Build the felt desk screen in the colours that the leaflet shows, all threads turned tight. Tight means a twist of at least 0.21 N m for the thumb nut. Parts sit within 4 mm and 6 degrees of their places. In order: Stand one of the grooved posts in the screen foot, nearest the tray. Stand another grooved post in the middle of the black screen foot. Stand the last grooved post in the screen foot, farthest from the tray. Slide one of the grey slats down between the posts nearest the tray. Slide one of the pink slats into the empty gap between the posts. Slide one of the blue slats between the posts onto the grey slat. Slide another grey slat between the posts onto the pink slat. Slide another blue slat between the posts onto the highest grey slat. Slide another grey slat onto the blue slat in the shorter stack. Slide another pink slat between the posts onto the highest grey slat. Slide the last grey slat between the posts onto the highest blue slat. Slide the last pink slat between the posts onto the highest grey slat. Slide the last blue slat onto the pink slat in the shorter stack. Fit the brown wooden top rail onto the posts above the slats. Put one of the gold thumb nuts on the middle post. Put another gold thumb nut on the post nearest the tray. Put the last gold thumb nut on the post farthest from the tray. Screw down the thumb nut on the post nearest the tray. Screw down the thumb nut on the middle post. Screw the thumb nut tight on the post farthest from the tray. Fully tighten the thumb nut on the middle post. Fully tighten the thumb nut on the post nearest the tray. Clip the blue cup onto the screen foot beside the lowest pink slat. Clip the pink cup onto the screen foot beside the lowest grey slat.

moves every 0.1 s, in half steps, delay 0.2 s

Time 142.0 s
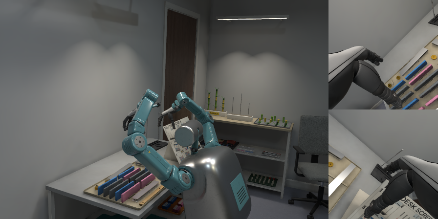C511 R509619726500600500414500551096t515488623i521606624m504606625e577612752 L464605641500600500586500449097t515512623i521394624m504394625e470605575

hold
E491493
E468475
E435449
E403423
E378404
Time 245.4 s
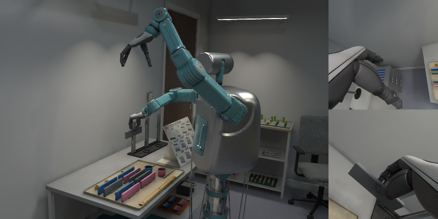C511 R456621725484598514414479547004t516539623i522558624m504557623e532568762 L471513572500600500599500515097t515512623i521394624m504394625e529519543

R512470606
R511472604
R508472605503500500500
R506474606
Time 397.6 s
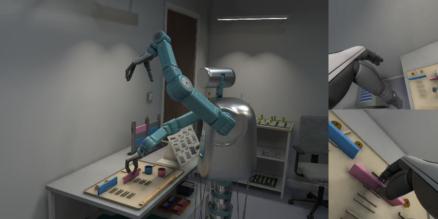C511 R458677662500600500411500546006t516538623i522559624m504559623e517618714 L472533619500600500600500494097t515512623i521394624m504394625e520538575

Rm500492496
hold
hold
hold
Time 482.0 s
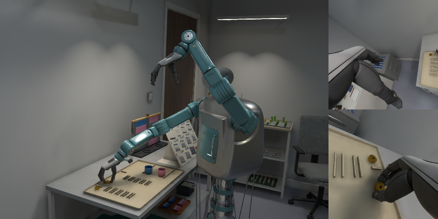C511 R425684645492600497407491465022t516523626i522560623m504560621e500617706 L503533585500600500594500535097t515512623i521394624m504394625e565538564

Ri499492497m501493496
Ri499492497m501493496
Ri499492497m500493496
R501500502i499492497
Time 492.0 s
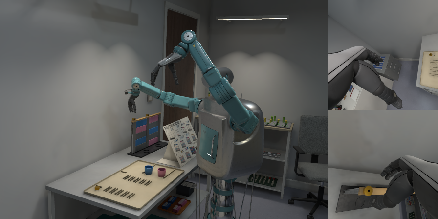C511 R446606776517598491457516589061t515508624i521584625m504585625e514582777 L504533584500600500593500536097t515512623i521394624m504394625e565538564

B516513550
B517514556
B516513552
B513510540
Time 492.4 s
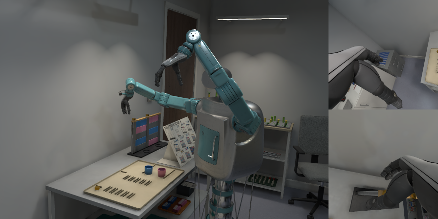C511 R429606747518598493445516582061t515508624i521584625m504585625e496582757 L512533564500600500588500548097t515512623i521394624m504394625e577538553

B507505523
hold
hold
hold
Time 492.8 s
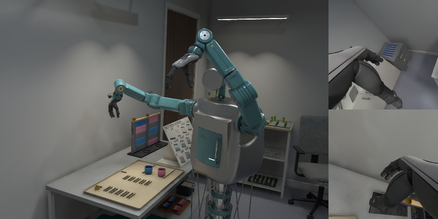C511 R421606728518598495438515577061t515508624i521584625m504585625e487582744 L519533553500600501583500555097t515512623i521394624m504394625e584538548

hold
hold
hold
hold
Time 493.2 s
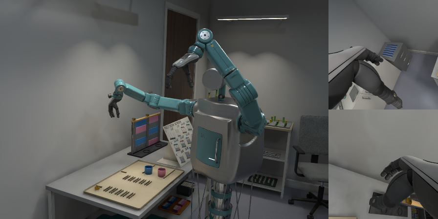C511 R421606730518598495438515577061t515508624i521584625m504585625e487582745 L519533554500600500584500555097t515512623i521394624m504394625e583538548

hold
hold
R500506489500496500500t500504500i500497500m500497500
R499516475498490501500t500506500i500495500m500495500
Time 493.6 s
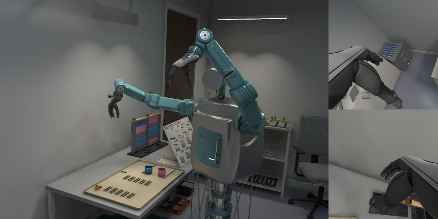C511 R421606730518598495438516577061t515508624i521584625m504585625e487582745 L519533554500600500584500555097t515512623i521394624m504394625e583538548

R497530454499484503500t500506500i500495500
R496540437499476503500t500505500i500495500m500495500
R497550422500470504500t500504500i500495500m500495500
R496554413498468505500t500504500m500495500
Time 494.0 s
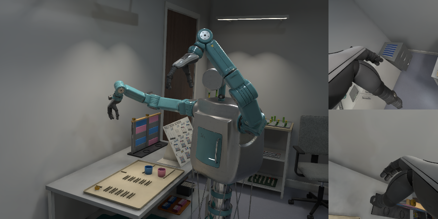C511 R421610723517598496432515571052t515513624i521580625m504581625e487584744 L519533555500600500584500555097t515512623i521394624m504394625e583538548

R497558411498466505500t500507500i500496500m500499500
R497558411497466503500t500501500i500499500m500499500
R496558409495466504500t500505500i500496500m500498500
R494556410496466506500t500499500i500501500m500499500
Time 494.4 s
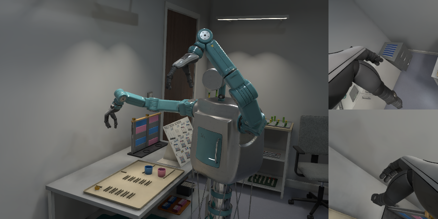C511 R420624702515599499414513550041t515520624i521575625m504576625e485589741 L519533555500600500584500555097t515512623i521394624m504394625e583538548

R496556409498466505500
R497558411498466505500e487522467
R495558412498466505500e488522466
R495556412496466506500e486524460
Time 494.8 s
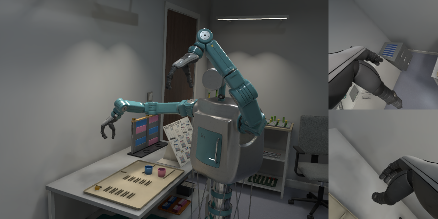C511 R419636683511599501404511526041t515519624i521575625m504575625e482595734 L519533554500600500584500555097t515512623i521394624m504394625e583538548

R496558409497466503500
R497558411497466503500
R496556409496466506500
R495556412496468506500
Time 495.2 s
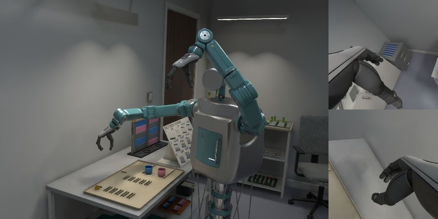C511 R418647666509600502400508505042t515519624i521575625m504575625e479600724 L519533554500600500584500555097t515512623i521394624m504394625e583538548

R495558412498468505500
R495558412498466505500
R497556411498466505500
R497556413496466506500
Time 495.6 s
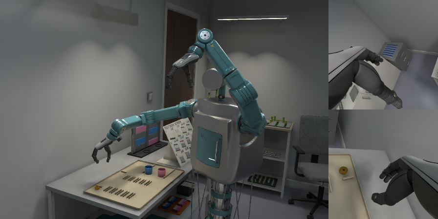C511 R416660645504600502403504477042t515519624i521576625m504575625e478607711 L519533554500600500584500555097t515512623i521394624m504394625e583538548

R497554422496470506500
R496548435498476505500
R496540458499484503500
R499530481
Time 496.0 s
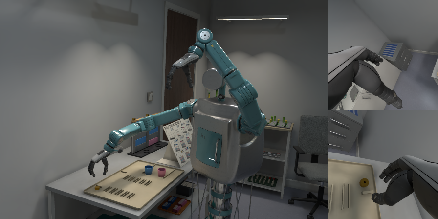C511 R415672628501600500410501456042t515519624i521576625m504575625e479612697 L519533554500600500584500555097t515512623i521394624m504394625e583538548

R501518497
hold
hold
R498500501
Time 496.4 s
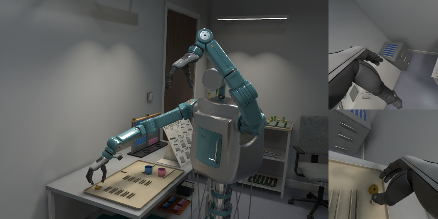C511 R415676625500600500412500453042t515519624i521576625m504575625e480614694 L519533555500600500584500555097t515512623i521394624m504394625e583538548

hold
hold
R499508498
R499518498e504500494
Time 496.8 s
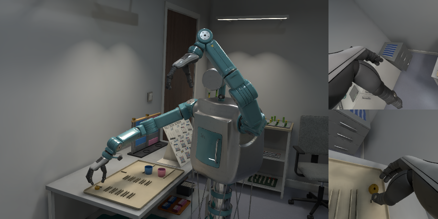C511 R415676626500600500412500453042t515519624i521576625m504575625e480614694 L519533554500600500584500555097t515512623i521394624m504394625e583538548

R500526500499498503500e502504495
R498528501
R500528500500500500500
R500522500
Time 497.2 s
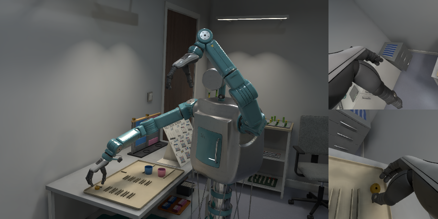C511 R415681625499600500412499453042t515519624i521576625m504575625e481615692 L519533554500600500584500555097t515512623i521394624m504394625e583538548

R500512500
hold
hold
hold
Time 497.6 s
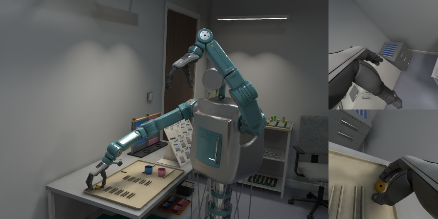C511 R415684625499600500412500453042t515519624i521576625m504575625e482616690 L519533554500600500584500555097t515512623i521394624m504394625e583538548

hold
Rt501508501i501496501m499496501
Rt501510500i502491499m499492498
Rt501513499m500492498
Rt501514497i500492498m500492497
Rt502514497i499492498m500492497
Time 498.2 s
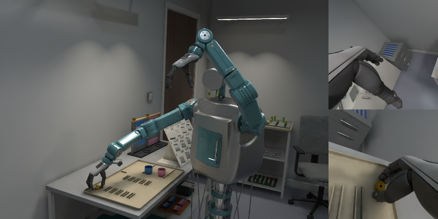C511 R415684625499600500412500453024t516529624i523568625m504568623e482616690 L519533554500600500584500555097t515512623i521394624m504394625e583538548

Rt501513497i499492498m500492497
Rt500513497
Rt499513497
Rt498514496
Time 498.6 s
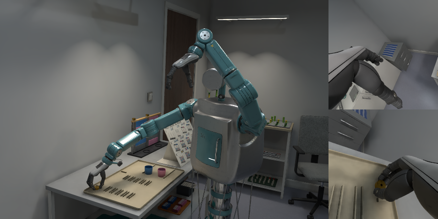C511 R415684625499600500412500453020t517531624i522566624m503565622e482616691 L519533554500600500584500555097t515512623i521394624m504394625e583538548

hold
hold
R500490500
R500474500
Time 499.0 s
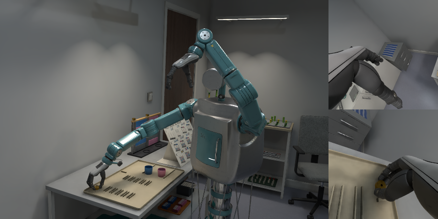C511 R415684625499600500412500453020t515531624i523566624m503565623e482616691 L519533554500600500584500555097t515512623i521394624m504394625e583538548

R500452500
R500434500
R500418500
R498408501
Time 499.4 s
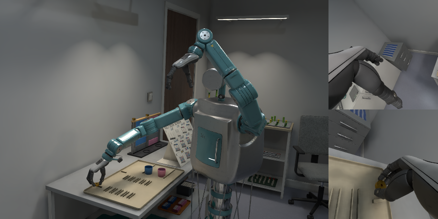C511 R415673625499600500412499453020t514531624i523566624m503565623e480613694 L519533555500600500584500555097t515512623i521394624m504394625e583538548

R500402500
R500402500e484456515
R500412500e487458510
R500426500e491466504
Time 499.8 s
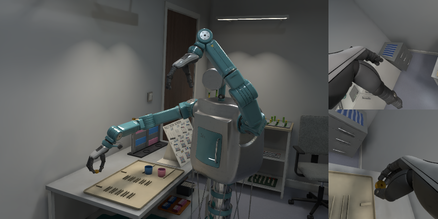C511 R415655625499600500412499453020t514531624i523566624m503565623e477605698 L519533554500600500584500555097t515512623i521394624m504394625e583538548

R500446500e494476502
R500466500
R500484500
hold
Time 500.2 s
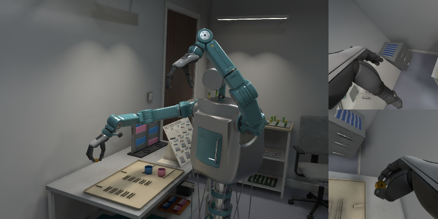C511 R415642626499600500412499453020t514531624i523566624m503565623e475599699 L519533554500600500584500555097t515512623i521394624m504394625e583538548

hold
hold
B497498497
B488492488
B475483475
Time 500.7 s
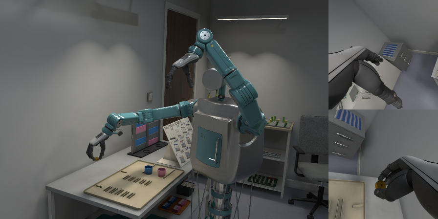C511 R415642626499600500412499453020t514531624i523566624m503565623e476599700 L519533555500600500584500555097t515512623i521394624m504394625e583538548

B463476464
B456472458
B454471456
B457472459
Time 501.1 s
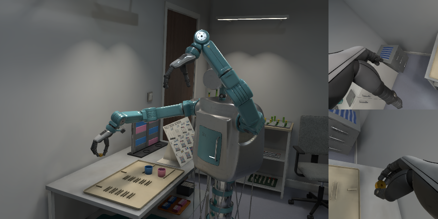C511 R420642660499600500407499462020t514531624i523566624m503565623e487599727 L516533579500600500589500546097t515512623i521394624m504394625e580538566

B464477465
B475484475
B488492488
hold
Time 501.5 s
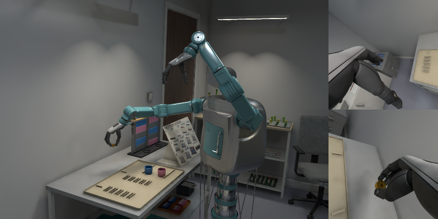C511 R430642697499600499404499473020t514531624i523566624m503565623e504599756 L516533606500600500593500536097t515512623i521394624m504394625e578538585

hold
hold
hold
hold
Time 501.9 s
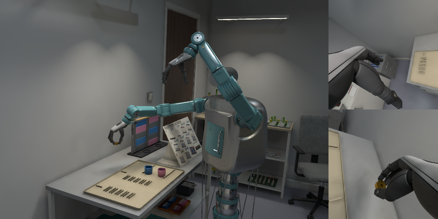C511 R430642697500600500404500473020t514531624i523566624m503565623e504599756 L516533605500600500593500536097t515512623i521394624m504394625e578538586

hold
hold
hold
hold
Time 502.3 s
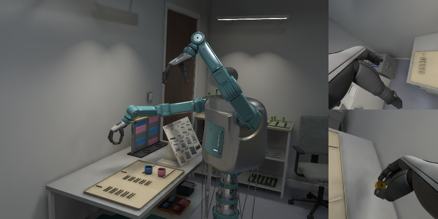C511 R430642697499600500404499473020t514531624i523566624m503565623e504599757 L516533606500600500593500536097t515512623i521394624m504394625e578538586

hold
hold
Re498484504
Re494468506
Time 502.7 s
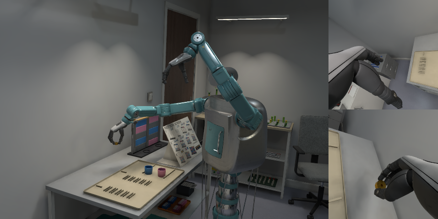C511 R430642697500600500404500473020t514531624i523566624m503565623e504599757 L516533606500600500593500536097t515512623i521394624m504394625e578538586

Re494462506
Re497464507
Re495462503
Re496462501
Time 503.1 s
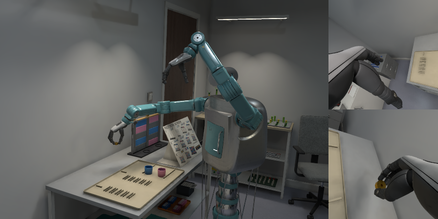C511 R430642697499600500404499473020t514531624i523566624m503565623e503592758 L516533606500600500593500536097t515512623i521394624m504394625e578538586

Re496464498
hold
Re499486498
hold
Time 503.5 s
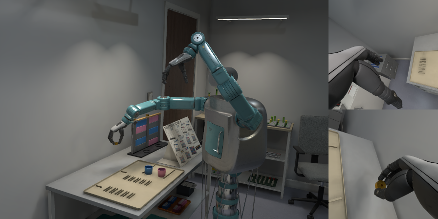C511 R430642698499600500404499473020t514531624i523566624m503565623e503585758 L516533606500600500593500536097t515512623i521394624m504394625e578538586

hold
hold
R508496512
R515488526
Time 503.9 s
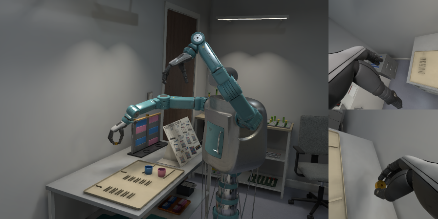C511 R430642698499600500404499473020t514531624i523566624m503565623e503584758 L516533606500600500593500536097t515512623i521394624m504394625e578538586

R524476546500498500500
R535468563
R543462577500498500500
R547460587499496498500
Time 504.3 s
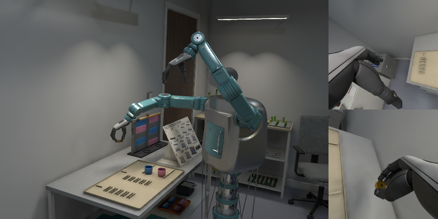C511 R436636708499600500404499472020t514531624i523566624m503565623e506582769 L516533606500600500593500536097t515512623i521394624m504394625e578538586

R549458590
R548460593502498499500
R547460591502496499500e560488578
R546462592e563490571
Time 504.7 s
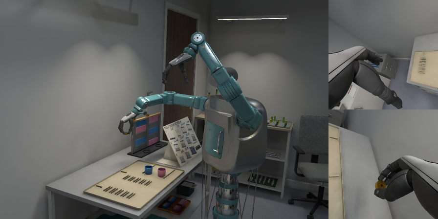C511 R445629725499600500405499470020t514531624i523566624m503565623e516580788 L516533606500600500593500536097t515512623i521394624m504394625e578538586

R545464595
R543466596499498498500
R542466597499496498500
R542468597502496499500
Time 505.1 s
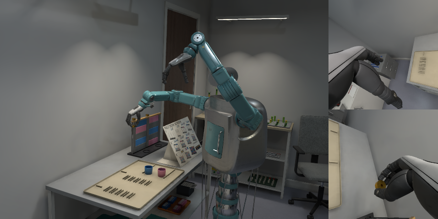C511 R456620748499600499405499468019t514531624i523566624m503565623e531579803 L516533606500600500593500536097t515512623i521394624m504394625e578538586

R539470597502496499500
R537472598
R537472601499498498500
R537472601500496500500
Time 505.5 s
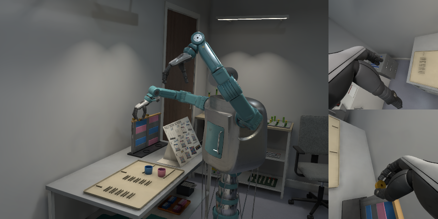C511 R463615766499600500406499466019t514531624i523566624m503565623e546582812 L516533606500600500593500536097t515512623i521394624m504394625e578538586

R537474601
R536476599502498499500
R537480601501498497500e539514512
R535482602499496498500e535516505
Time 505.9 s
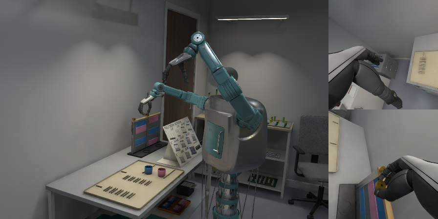C511 R472609790499600500407499464019t514531624i523566624m503566623e558584816 L516533606500600500593500536097t515512623i521394624m504394625e578538586

R535486602500496500500e529514504
R536490603e524512503
R536496603502498499500
R536502603502496499500
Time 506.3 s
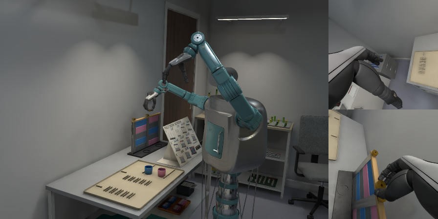C511 R479606809499600499408499462019t514531624i523566624m503566623e565587818 L516533606500600500593500536097t515512623i521394624m504394625e578538586

R535506602
R536508603502498499500
R536510603502498499500
R534510600502496499500
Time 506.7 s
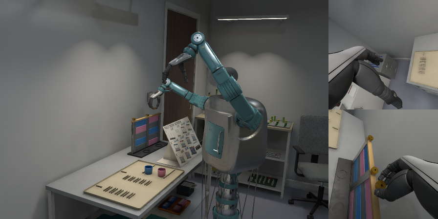C511 R487607832500600499409500460019t514531624i523566624m503566623e566587818 L516533606500600500593500536097t515512623i521394624m504394625e578538586

R529512586
R523516569
R514520542
R504524517
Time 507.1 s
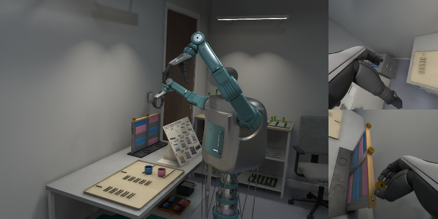C511 R493610850500600499409500458019t514531624i523566624m503566623e561584817 L516533606500600500593500536097t515512623i521394624m504394625e578538586

R501518504
hold
hold
hold
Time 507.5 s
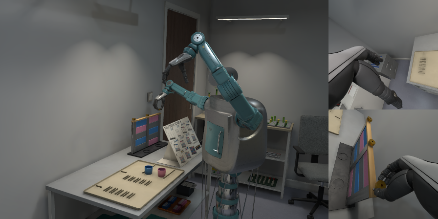C511 R494613852500600500409500458019t514531624i523566624m503566623e561584817 L516533606500600500593500536097t515512623i521394624m504394625e578538586

R500508500
R503516501
R503518501
R500514500
R500512500
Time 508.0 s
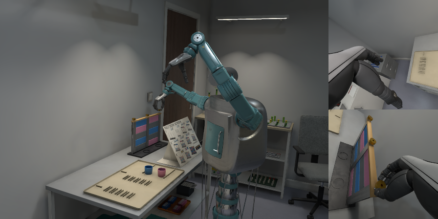C511 R494616853501600500409501458019t514531624i523566624m503566623e562585817 L516533606500600500593500536097t515512623i521394624m504394625e578538586

R500510500501504502500
R500506500501530502500e539522505
R499502498500560500500
R499502498498580501500
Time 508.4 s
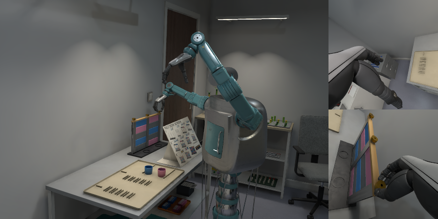C511 R494618853500600500406500466019t514531624i523566624m503566623e566588818 L516533606500600500593500536097t515512623i521394624m504394625e578538586

R499502498498586501500e563516501
R499502498500590500500
R497502499500594500500
R497502499498594501500e508490502
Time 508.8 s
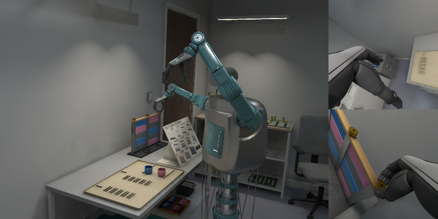C511 R494618852500600500402500518019t513531624i523565624m503566623e579591818 L516533606500600500593500536097t515512623i521394624m504394625e578538586

R497502499498594501500
R498502501500596500500
R498502501500596500500
R498502501500596500500
